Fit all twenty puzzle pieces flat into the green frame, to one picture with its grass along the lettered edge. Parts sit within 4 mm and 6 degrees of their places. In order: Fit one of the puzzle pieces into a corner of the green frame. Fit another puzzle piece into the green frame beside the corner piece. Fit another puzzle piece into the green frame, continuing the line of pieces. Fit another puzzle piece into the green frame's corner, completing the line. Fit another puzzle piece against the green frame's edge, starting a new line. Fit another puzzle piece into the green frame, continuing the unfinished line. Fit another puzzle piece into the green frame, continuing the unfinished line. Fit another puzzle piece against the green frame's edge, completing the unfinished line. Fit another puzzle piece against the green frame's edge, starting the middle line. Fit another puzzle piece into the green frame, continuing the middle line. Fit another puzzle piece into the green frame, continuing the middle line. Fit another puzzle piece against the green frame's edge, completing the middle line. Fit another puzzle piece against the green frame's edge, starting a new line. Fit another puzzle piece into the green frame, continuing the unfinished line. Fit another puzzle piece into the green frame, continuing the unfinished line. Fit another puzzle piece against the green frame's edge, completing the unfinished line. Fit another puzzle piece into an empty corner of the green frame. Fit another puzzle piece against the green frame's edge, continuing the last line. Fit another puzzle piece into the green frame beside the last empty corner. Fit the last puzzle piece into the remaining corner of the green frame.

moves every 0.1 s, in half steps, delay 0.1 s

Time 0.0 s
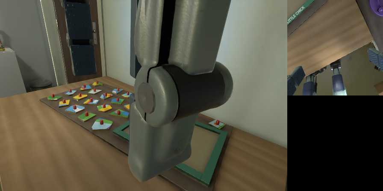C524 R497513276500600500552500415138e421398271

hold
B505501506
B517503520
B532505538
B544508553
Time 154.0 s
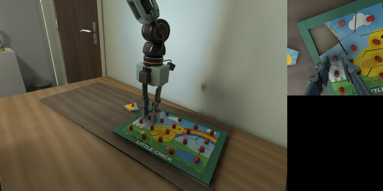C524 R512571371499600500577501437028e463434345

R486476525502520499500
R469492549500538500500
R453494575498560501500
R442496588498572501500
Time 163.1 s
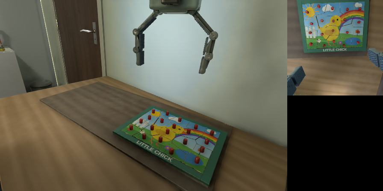C524 R520522338500600500592500462138e449404314

done
